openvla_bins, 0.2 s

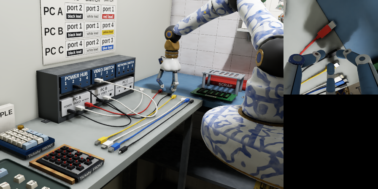R 127 -25 1313, -4 95 30, 100 5 -4, 28, tips 0 -22 146, 19 11 147, -19 11 146. Base. Camera 383, 6 -95 -29

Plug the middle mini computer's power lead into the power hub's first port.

129 129 129 128 126 127 50 128 128 128 128 128 128 128 128 128 128 128 128
